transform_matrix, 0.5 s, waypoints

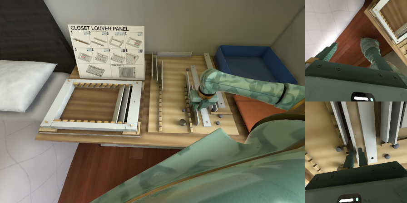R 309 -388 831, 0 0 -100, -49 -87 0, 15. L 392 413 1248, 0 0 -100, 0 -100 0, 110. Base. Head -28 56. Camera 118 -33 1394, 49 -26 -83, -47 -88 0
right matrix: 0.869 -0.494 -0.002 0.309 -0.494 -0.869 0.001 -0.388 -0.002 0.000 -1.000 0.831; gripper: 0.015
left matrix: 1.000 0.000 -0.002 0.392 0.000 -1.000 0.002 0.413 -0.002 -0.002 -1.000 1.248; gripper: 0.110
base: 0.000 0.000 0.000
head: -0.488 0.978

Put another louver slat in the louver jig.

right matrix: 0.869 -0.495 -0.005 0.309 -0.495 -0.869 -0.007 -0.388 -0.001 0.008 -1.000 0.832; gripper: 0.000
left matrix: 1.000 0.000 -0.004 0.392 0.000 -1.000 -0.001 0.413 -0.004 0.001 -1.000 1.248
base: 0.000 0.000 -0.001
head: -0.481 0.976
